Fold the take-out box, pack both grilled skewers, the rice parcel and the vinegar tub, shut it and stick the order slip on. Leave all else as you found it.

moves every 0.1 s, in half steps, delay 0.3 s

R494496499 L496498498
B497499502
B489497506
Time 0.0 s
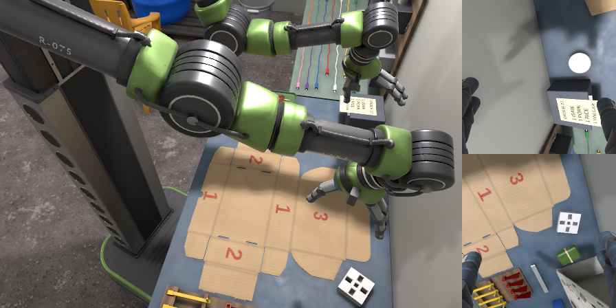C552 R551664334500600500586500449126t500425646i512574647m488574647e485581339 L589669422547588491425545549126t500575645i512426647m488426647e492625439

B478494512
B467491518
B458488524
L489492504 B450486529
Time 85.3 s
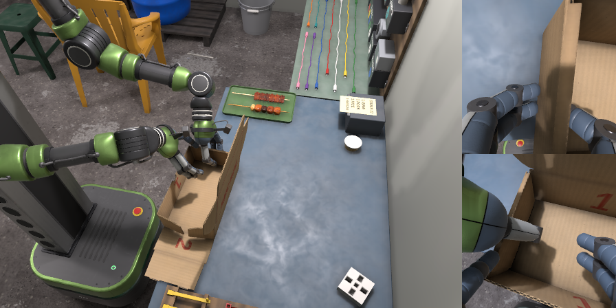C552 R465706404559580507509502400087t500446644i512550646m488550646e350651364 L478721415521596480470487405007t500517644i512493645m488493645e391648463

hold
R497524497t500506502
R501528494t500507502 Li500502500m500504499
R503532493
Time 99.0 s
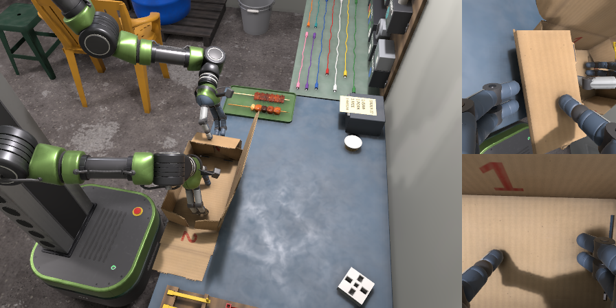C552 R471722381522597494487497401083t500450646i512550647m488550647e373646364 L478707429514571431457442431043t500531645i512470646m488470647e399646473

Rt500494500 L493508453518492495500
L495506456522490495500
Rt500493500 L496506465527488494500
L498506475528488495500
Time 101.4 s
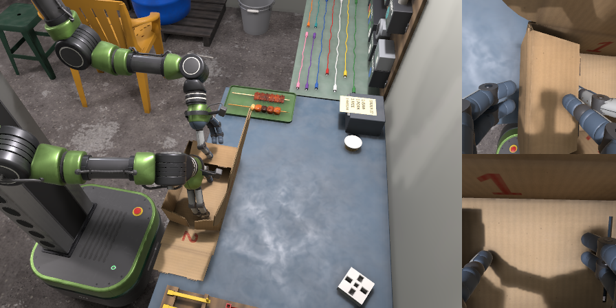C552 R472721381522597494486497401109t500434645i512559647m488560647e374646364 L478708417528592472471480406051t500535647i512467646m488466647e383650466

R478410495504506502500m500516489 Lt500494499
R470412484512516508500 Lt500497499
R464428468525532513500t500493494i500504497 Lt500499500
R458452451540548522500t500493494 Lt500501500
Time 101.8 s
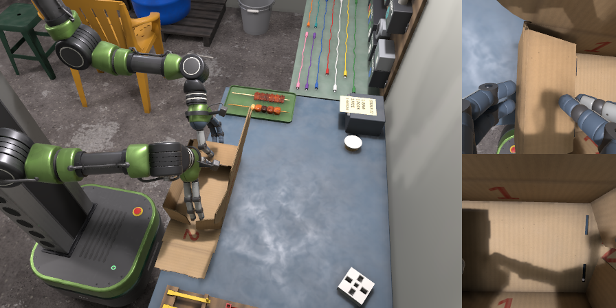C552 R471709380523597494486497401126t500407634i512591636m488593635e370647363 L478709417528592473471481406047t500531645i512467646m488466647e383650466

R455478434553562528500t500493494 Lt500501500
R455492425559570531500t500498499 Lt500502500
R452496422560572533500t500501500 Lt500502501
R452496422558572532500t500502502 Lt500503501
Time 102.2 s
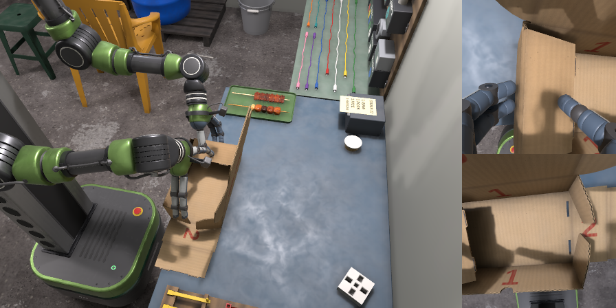C552 R465697376516599502471507405126t500398627i512601630m488603629e365649361 L478709417528592473471481406046t500530645i512467646m488466647e383650466

R451498423558572532500 Lt500504501
R451500423558572532500
R458500427558572532500 Lt500503501
R474504431558572532500
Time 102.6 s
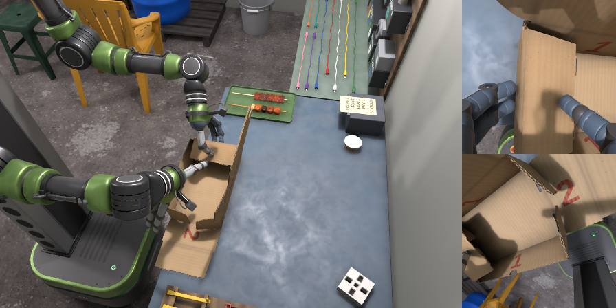C552 R458695364504595532433527431126t500397626i512601629m488603629e360650357 L478709417528592473472481406048t500532645i512467646m488466647e383650466

R492510439558572532500 Lt500502501
R511516446558572532500
R527528459552566530500
R542542484541550527500
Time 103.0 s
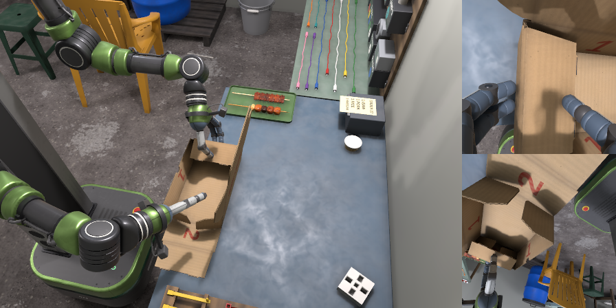C552 R451695352508579561407527476126t500397627i512601629m488603629e354651355 L478709417528592474472482406051t500535645i512467646m488466647e383650466

R546554510526532520500
R543558530512516512500
R534556541504508506500
R522546543
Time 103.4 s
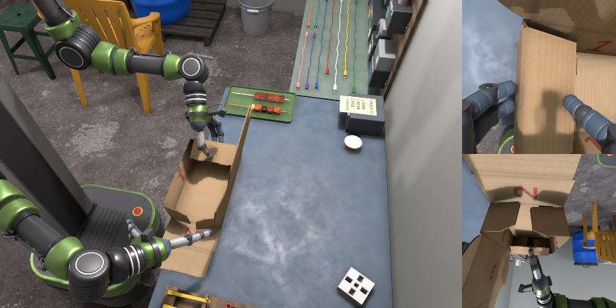C552 R455699345522560577402510520126t500397627i512601629m488603629e355650353 L478709417528592474472482406052t500536646i512467646m488466647e383650466

R512534536 Lt500499500
R504518521
R500508509
R498502504500500500500
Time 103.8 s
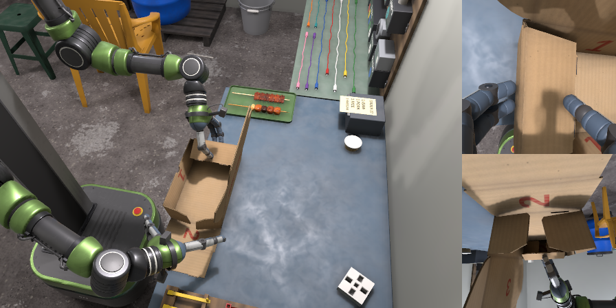C552 R461708350524556579404503527126t500397627i512601629m488603629e360649351 L478709417528592474471482406052t500536646i512467646m488466647e383650466

Lt500498500
hold
hold
hold
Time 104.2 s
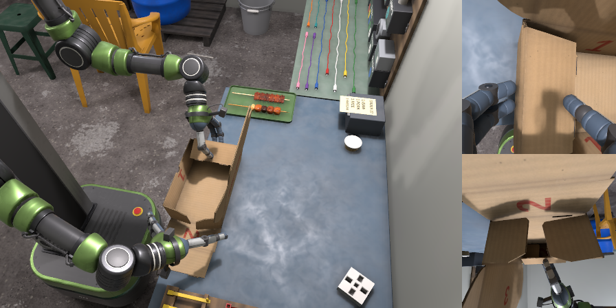C552 R462711353524556579404503528126t500397627i512601629m488603629e360649352 L478709417528592474471482406052t500536646i512467646m488466647e383650466

R506516520
R512532536497498501500
R513546545494494504500
R508548541489490504500 Lt500498500
R505548533487488505500
R501542527484490506500 Lt500497499
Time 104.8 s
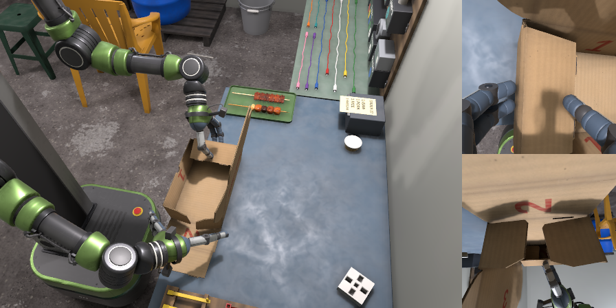C552 R463713356524557579404503527126t500397627i512601629m488603629e361649352 L478709417528592474472482406052t500536646i512467646m488466647e383650466

R502528516
R499514508
L498504504t500497500
hold
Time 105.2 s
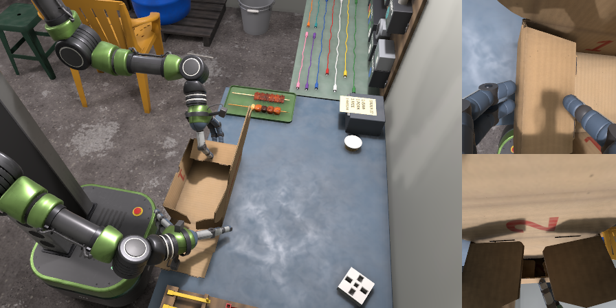C552 R464721362518562576402502521126t500397627i512601629m488603629e365648352 L478709417528592474471482406052t500536646i512467646m488466647e383650466

hold
Rt500510507i500490506m500490506
Rt500513509i500487508m500486508
Ri500487509m500488507 Lt500496500
Rt500509506i500490506m500490506
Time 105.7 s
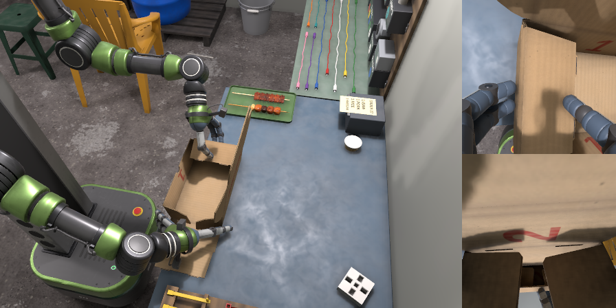C552 R464723363516565575402501520126t500397627i512601629m488603629e366648352 L478709417528592474471482406052t500536645i512467646m488466647e383650466

Rt500503501i500494504
Rt500501501m500495504
Rt500503502m500499500
Rt500508505i500496502m500497501
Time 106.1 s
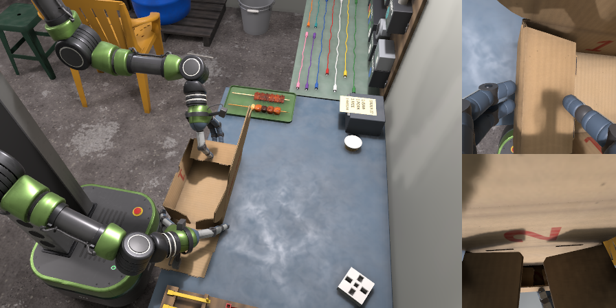C552 R464723362516565575402501520126t500409635i512588638m488589637e366648352 L478709417528592474471482406052t500535645i512467646m488466647e383650466

Rt500513507i500492504m500493503
Rt500513506i500492503m500493503
Rt500512506i500492504m500490505
Lt500499501
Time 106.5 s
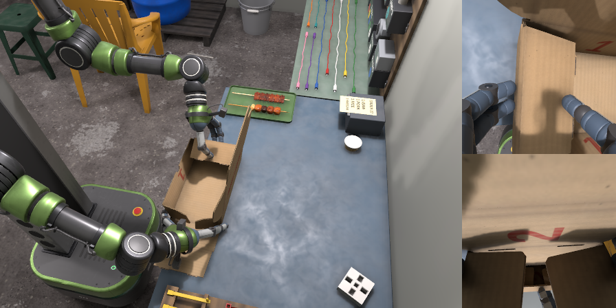C552 R464723362516565575402501521126t500412637i512583641m488585639e366648352 L478709417528592474471482406051t500534645i512467646m488466647e383650466

Ri500491504 L498500504497502501500t500502500m500501500
L498498504493504501500
Ri500491504 L499498506487506501500
Rt500508504m500494503 L500496509485508500500t500501500
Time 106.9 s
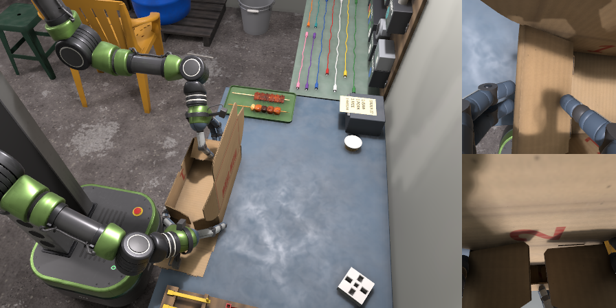C552 R464723362517565575402501521126t500416639i512581642m488582641e366648352 L478710418528592474471482406050t500533646i512466647m488465647e383650466

L502496510482508501500
Rt500507503i500492503m500495502 L502496510482508501500
Rt500506503i500493503m500496502 L502496510482508501500
Rt500505503 L500496509484508502500
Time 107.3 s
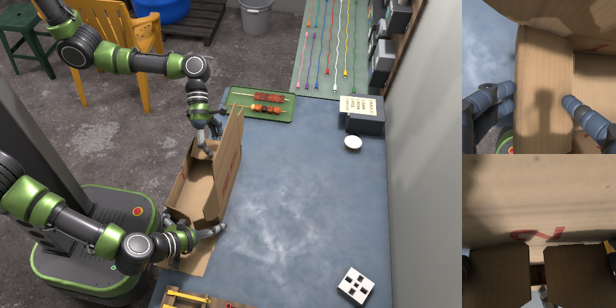C552 R464723362516564575402501521126t500416639i512581642m488581641e366648352 L478710418527590467468476408051t500534645i512466647m488466647e384650467

Rt500506503 L500494509484508502500
L500496509484508502500
Rt500506503 L500496509483508499500
Rt500505503m500497502 L503496508483506499500
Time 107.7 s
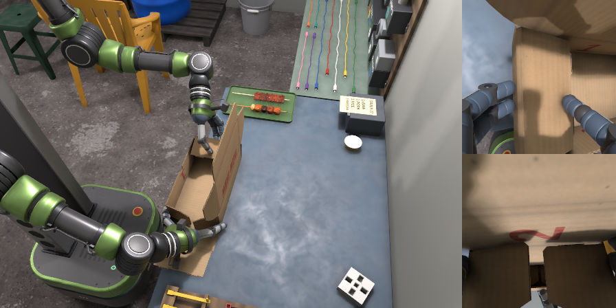C552 R464723362516564575402501521126t500415639i512581642m488581642e366648352 L478709420524586455464465414051t500535645i512466647m488466647e387649468

L501496507487506501500
Ri500494503
Rt500504502i500495502m500498501
Rt500503501i500496502m500499500
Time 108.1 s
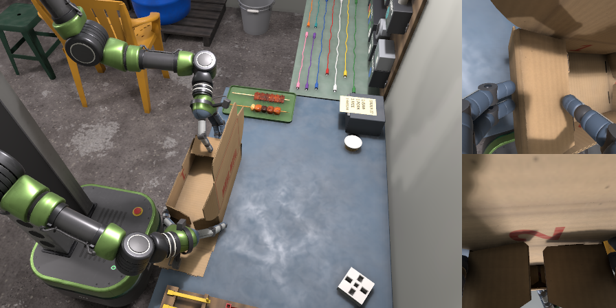C552 R464723362516565575402501521126t500415639i512581642m488582642e366648352 L479708421522582446460457419051t500535645i512466647m488466647e390649469

Rt500502501i500497502m500500499
Rt500501501i500498501
Rt500502502i500496502m500499501 Li500501500
Rt500504502i500495502m500498501
Rt500504502 L497498501
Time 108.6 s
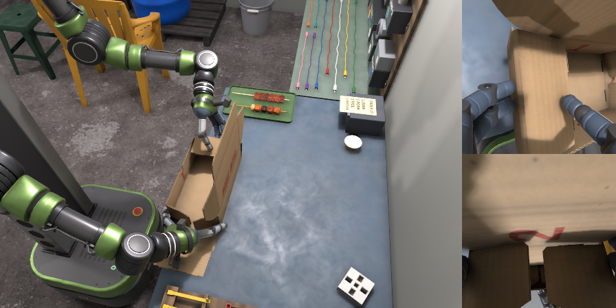C552 R464723362516565575402501521126t500414639i512581642m488582641e366648352 L479708421521581445460456420052t500535645i512466647m488466647e391649469

Ri500497502m500498501 L495496502
Rt500502501i500498501m500499501
L496498500
Ri500498501m500499501 Li500502500
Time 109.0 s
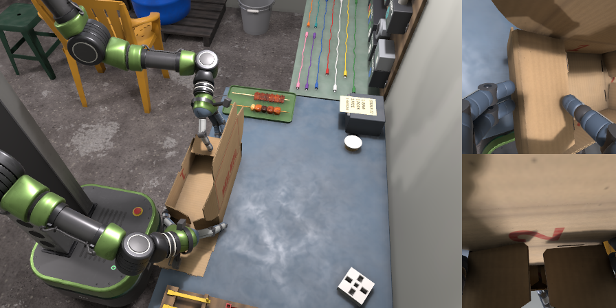C552 R464723362516565575402501521126t500414639i512581643m488582641e366648352 L479708421521581445460456420052t500535645i512466647m488466647e391649469

hold
Ri500499500m500499500
Rm500499500 Lt500498500i500501500m500502500
Rm500501500 L496502498505498498500i500502500
Ri500498501m500500501 L495506496511496496500t500493499i500505499m500505499
Rt500503502i500496502m500497502 L496508494517494497500t500489497i500509498m500509498
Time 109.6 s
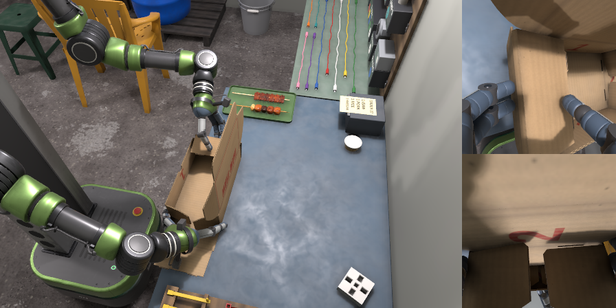C552 R464723362516565575402501520126t500414639i512582642m488583641e366648352 L478708421521581445460456420051t500534645i512466647m488466647e390649469

Ri500497502m500497501 L496508494521492496500t500488497i500510498m500510498
Rt500502501 L496506494524490495500t500503501i500501501m500500501
Ri500498501m500499500 L496506494524490495500
L495506496524490495500t500509502m500496501
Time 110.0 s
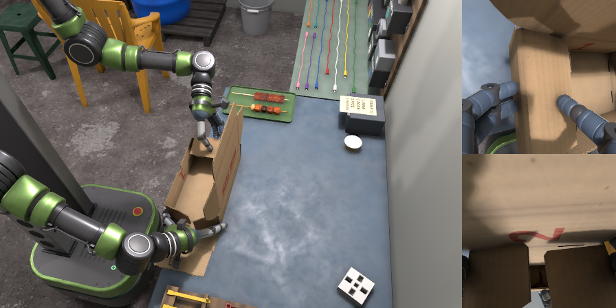C552 R464723363516565575402501520126t500414639i512581642m488584641e366648352 L478709421523584451461462416038t500527644i512470646m488471646e388649469

Ri500499500 L497508497524490495500t500506501m500498500
L498516499525490498500t500504501
Ri500498501 L497526501527490499500
Ri500497502m500498502 L498532504528490501500
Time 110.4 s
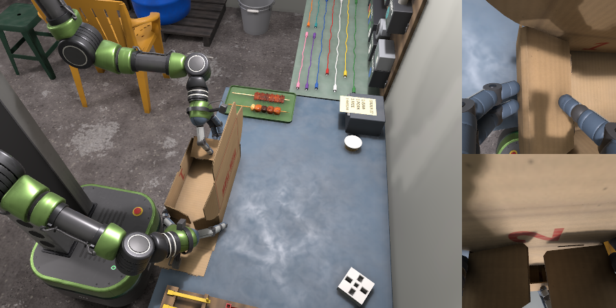C552 R464723363516565575402501520126t500414639i512581642m488583641e366648352 L478711420528589465465476409044t500532645i512470647m488470647e384650467

Rt500503502i500496502m500497502 L500536504528490501500t500499500
Ri500497502 L502528505521492503500
Rt500502501i500498501m500497501 L500516504513496501500t500498500
Rm500498501 Lt500498500
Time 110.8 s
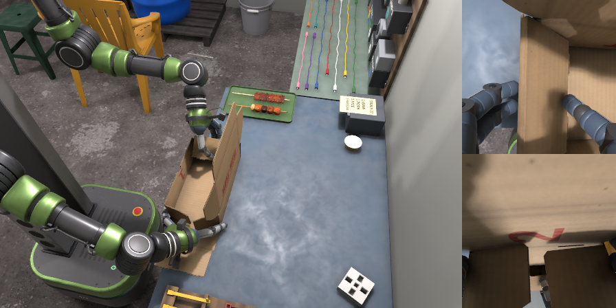C552 R464723362516565575402501520126t500414639i512582642m488584641e366648352 L478715421530594481471490405047t500535646i512470647m488470647e383650466

Rm500499500 Lt500497500
hold
Ri500499500m500499500
Lt500497499
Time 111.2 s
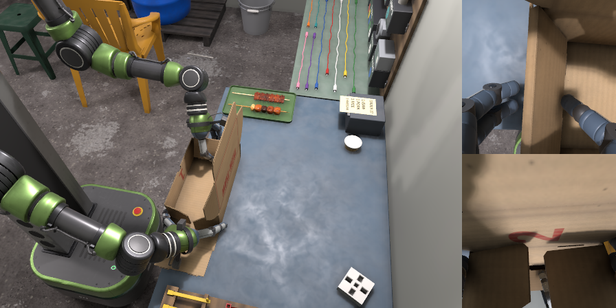C552 R464723362516565575402501520126t500414639i512582642m488583641e366648352 L478718421529595489473497404046t500533646i512470647m488470647e384650465

Rt500501501 L498498499504498502500t500498499i500506500m500505500
Rt500502501i500497501 L498498499511496505500
Ri500496502m500497501 L498498499516494507500m500505500
Ri500498501m500498501 L499504502i500506500m500505500
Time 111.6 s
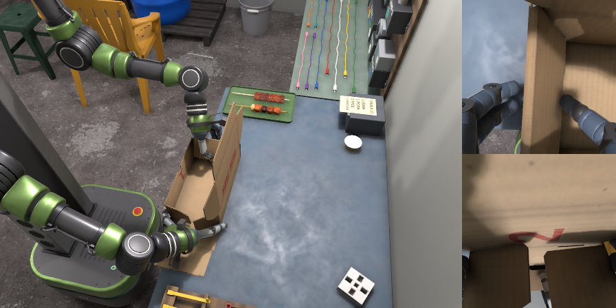C552 R464723363516565575402501520126t500415639i512582642m488583641e366648352 L478718421529595490473498404043t500531646i512471647m488470647e384650465

Ri500497502 L500510504t500500501i500506500m500505500
Rt500503502i500496502m500497502 L499514506497500501500t500500501i500506500m500505500
Ri500495502m500496502 L501512507493502501500t500500501i500506500m500505500
Ri500497502 L503512508490502502500t500500499i500506500m500505500
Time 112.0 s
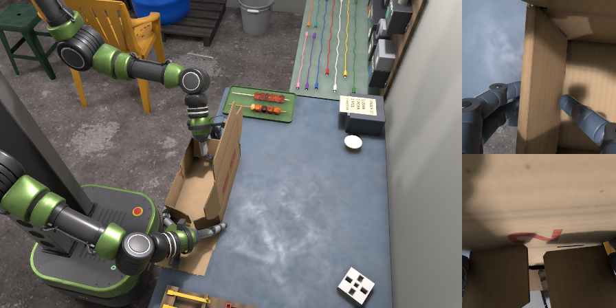C552 R464723363516565575402501520126t500415639i512581642m488583641e366648352 L478719421526597497476503403037t500531645i512477647m488476647e386650464

Ri500498501m500498501 L506510507489504504500i500506500m500505500
Rt500502501m500499500 L506508505488504503500i500506499m500505500
Ri500499500m500500501 L506504505488504503500i500501499m500505500
Rm500500501 L505500504490502502500m500505500
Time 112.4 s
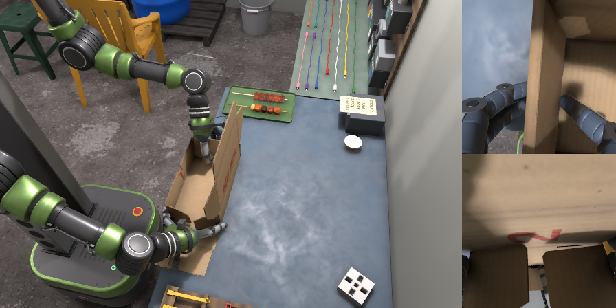C552 R464723362516565575402501520126t500415639i512581643m488582642e366648352 L478721422525597493475500403032t500532646i512484647m488482647e387649464

Rm500500501 L503500503t500500501m500505500
Rt500501501 Lm500505500
Ri500499501m500500499 L499500502t500496499i500503499m500502499
Lt500490498i500506498m500504498
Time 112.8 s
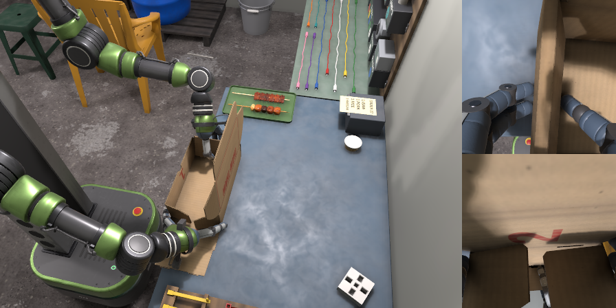C552 R464723362516565575402501521126t500415639i512581642m488583642e366648352 L480722423523596486473493404029t500532645i512486646m488487647e389649465

Lt500485496i500510497m500508496
Lt500488497
Ri500499500 Lt500492498i500509498m500510497
Li500508497m500509497
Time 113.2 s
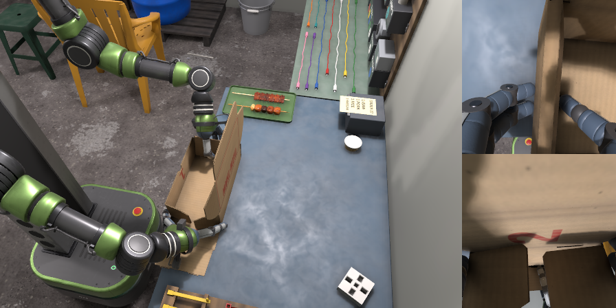C552 R464723362516565575402501521126t500414639i512581643m488583641e366648352 L480722423523596486473492404023t500529645i512488645m488489646e389649465

Lt500496499i500508497m500509497
Li500506498
Lt500495499i500507498m500508497
Rt500502501 Li500507498m500508498
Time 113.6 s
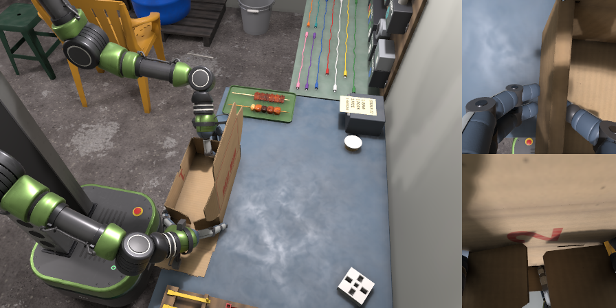C552 R464723362517565574402501521126t500414639i512581642m488584641e366648352 L480722423523596486473493404009t500520643i512494644m488494645e389649465

Rm500499501
Lt500495499i500507497
Rt500501500i500499500m500499500 Li500507498m500508497
Rt500499500i500501500m500500499 Lt500494499
Rt500498499i500502499m500502499 Li500508498m500509497
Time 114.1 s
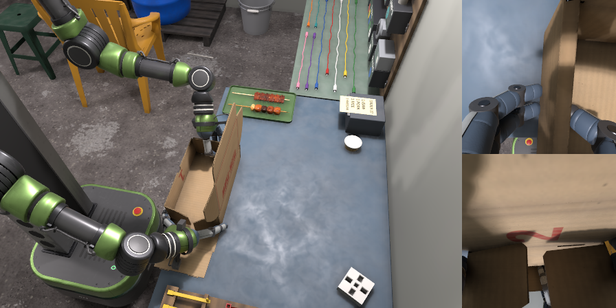C552 R464723362517565574402501521126t500413639i512581642m488584640e366648352 L480722424523596486473493404005t500519643i512496644m488496645e389649465

Rt500497498i500504497m500504497 Lt500493498i500508497
Rt500497497i500505496m500505496 Lt500494498i500507497m500508497
Rt500490492i500512492m500511493 Lt500496499i500504498m500505498
Rt500490492i500513492m500511494
Rt500493495m500508496 Lt500495499
Rt500498498
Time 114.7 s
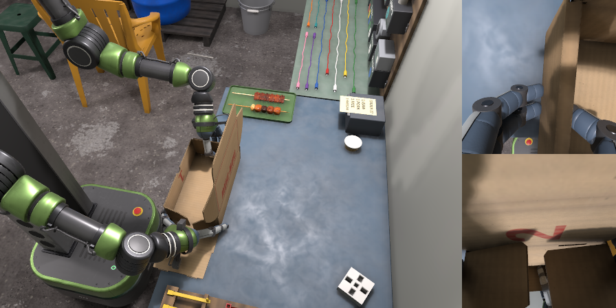C552 R464723363516565575402501521126t500410636i512584640m488587638e366648352 L480722423523596486473492404005t500520644i512498645m488498646e389649465

hold
hold
hold
hold
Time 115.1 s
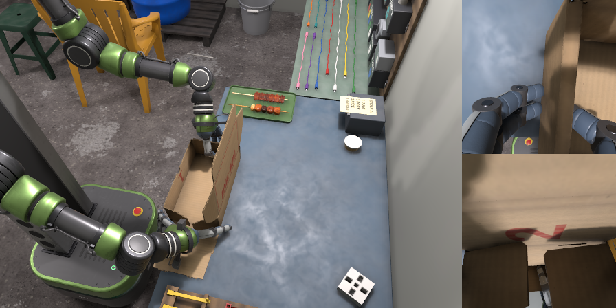C552 R464723363516565575402501520126t500402630i512597632m488598632e366648352 L480722423523596486473492404005t500520644i512498645m488498646e389649465

hold
R497482492503502497500
R495462482511504496500
R494442469514508493500
R493428457516510494500
R481416444511510494500
R465408436505506494500
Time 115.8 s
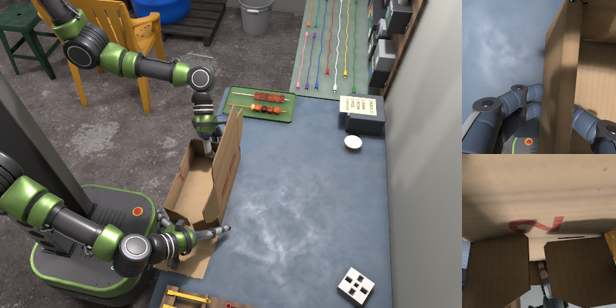C552 R464720361518562576402502522126t500402630i512597632m488598632e365648352 L480722423523596486473492404005t500520644i512498645m488498646e389649465

R450414440501502494500
R445426451499500493500
R458452470
R476474485
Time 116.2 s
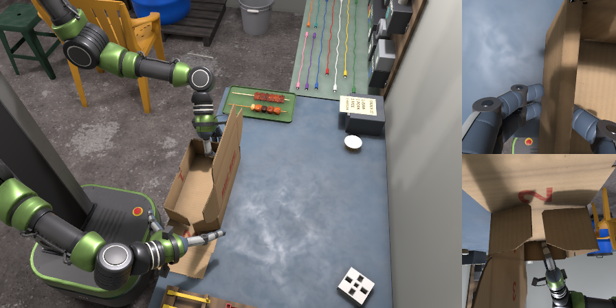C552 R461706351524557579404504527126t500402630i512597632m488598632e359650353 L480722423523596486473492404005t500520644i512498645m488498646e389649465

hold
hold
hold
R499498502
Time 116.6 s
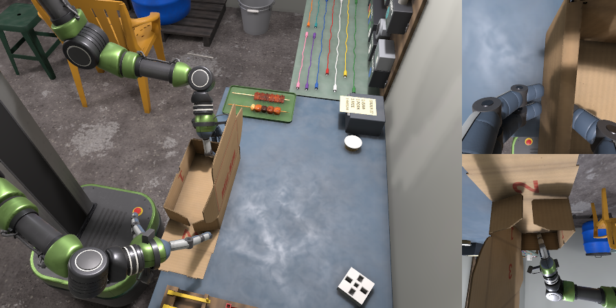C552 R454698346526557578404507527126t500402630i512597632m488598632e352651354 L480722423523596486473492404005t500520644i512498645m488498646e389649465

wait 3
R499498502
hold
hold
R482494512495496496500t500503502i500498501
R463488525491490491500t500511508i500489507m500490505
R443482540481482485500t500512509i500488508m500489506
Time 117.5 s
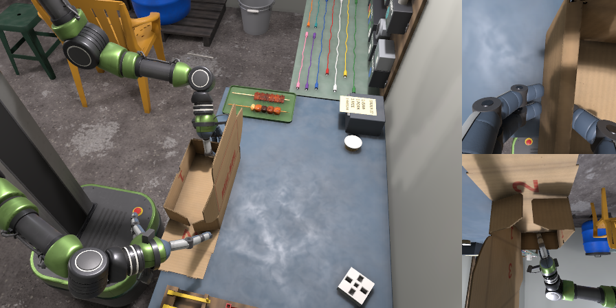C552 R455698346526557578404506527126t500402630i512597632m488598632e353651354 L480722423523596486473492404005t500520644i512498645m488498646e389649465

R436476555472472479500t500511508i500489507m500490506
R454474563462462472500t500513508i500489507m500489507
R481472568455452464500t500514507i500487508m500489508
R504472570448448459500t500513505i500488506m500489507 L499498497500502500500
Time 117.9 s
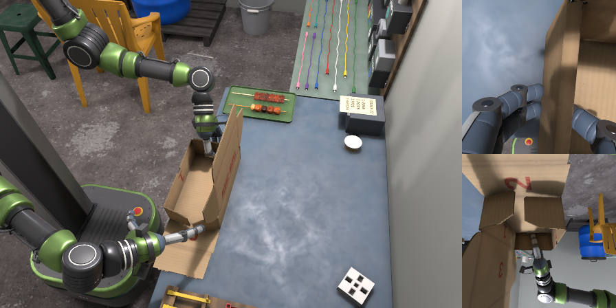C552 R449696350524561576403514520126t500412638i512588638m488589637e345652359 L480722423523596486473492404005t500520644i512498645m488498646e389649465

R515472570444444458500t500511502i500488503m500488505 L501498494500506500500t500494498i500505498
R518472572444444458500t500512501i500488501m500487503 L500498489
R519472570444444458500t500512500i500487500m500489501 L499498488498508499500
R517478569444444458500t500512500i500488500m500487500 L499498488
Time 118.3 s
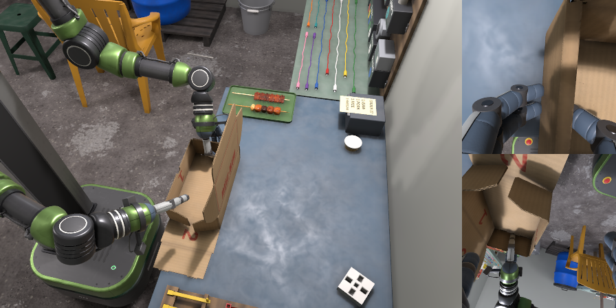C552 R445692360519574565406532492126t500425645i512576645m488580644e341652362 L480722423523596486473492404005t500520644i512497645m488498646e390649465

R517486569444446458500t500511500i500488500m500488500 L500498491500508500500
R518498567446446458500t500505500i500490500m500488500 L499498493
R522510564448448459500t500504500i500495500m500495500
R522520563450450460500t500504500i500496500m500495500
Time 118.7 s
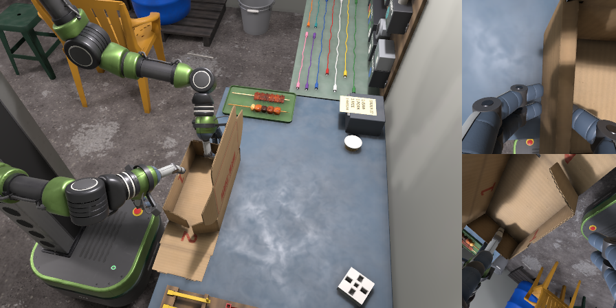C552 R448689371521587544425543450106t500440646i512561646m488564647e340652362 L480722421522596485469492405005t500520644i512497645m488498646e391648464

R521528562452450461500t500502500m500498500
R519530561451450463500t500511500i500490500m500491500
R520532559451450463500t500502500i500498500m500498500
R521532560451450463500t500511499i500492500m500491500
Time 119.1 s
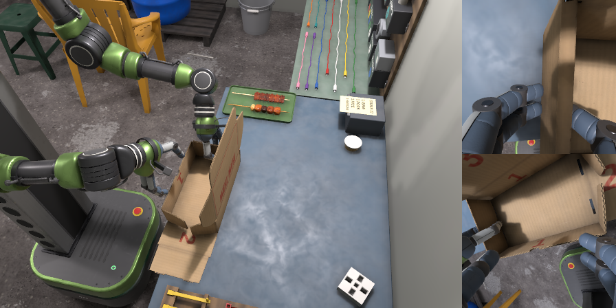C552 R452690382532592523456536418090t500447646i512552646m488554647e340652362 L480722420522596485467492406005t500520644i512497645m488498646e392648464

R523532561453452464500t500496500i500504500m500501500
R524528559465464471500
R527524556478478481500
R527518552
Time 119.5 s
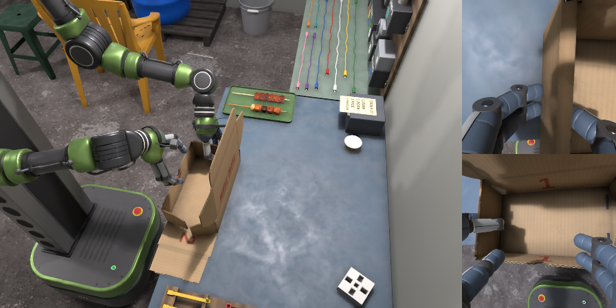C552 R457695392548587508488516402077t500453646i512546646m488549647e342652362 L480722420522596485467492406005t500520644i512497645m488498646e392648464

R527516547
R525514542500498500500
R523512537
R515506526
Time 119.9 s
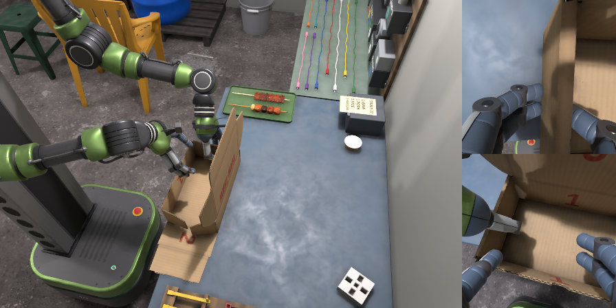C552 R462700401558581503506499400083t500449646i512550647m488549647e346652363 L480722420522596485467492406005t500520644i512497645m488498646e392648464

R505502513
Li500506497
hold
hold
